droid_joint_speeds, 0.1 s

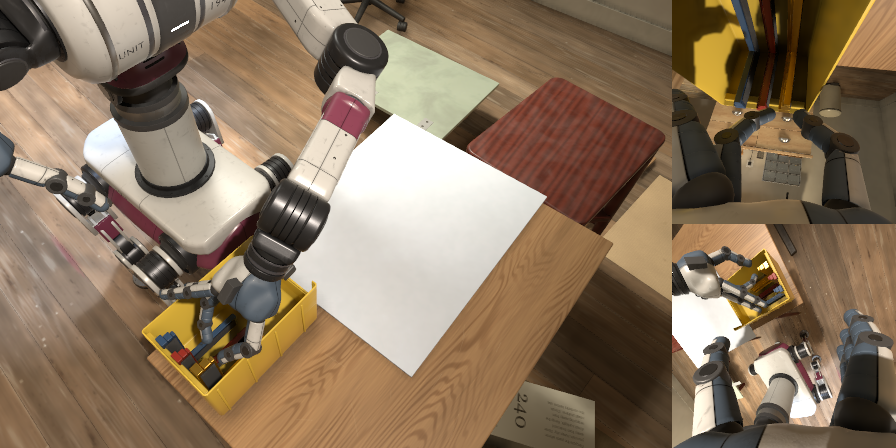R joints 171 94 68 142 108 100 -11, 401 -343 1010, 31 10 -95, -41 -88 -23, 126, tips 0 -75 145, 23 74 147, 0 74 147, -23 74 147. L joints 91 -9 102 62 90 60 60, 575 -272 813, -11 -64 -76, 99 -8 -8, 20, tips 0 20 145, 23 -102 130, 0 -18 147, -23 -102 130. Torso joints 107. Camera 881 -363 1485, -38 43 -82, 76 66 0

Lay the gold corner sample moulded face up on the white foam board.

[0.00, 0.00, 0.00, 0.00, 0.00, 0.00, 0.00, 0.00, 0.000, 0.000, 0.000, 0.000, 0.000, 0.000, 0.000, 0.000, 0.000, 0.000, 0.000, 0.000, -0.07, -0.16, -0.04, -0.23, -0.01, -0.07, -0.10, 0.84, 0.000, 0.000, 0.000, 0.000, 0.000, 0.000, 0.000, 0.000, 0.000, 0.000, 0.000, 0.000, 0.000]
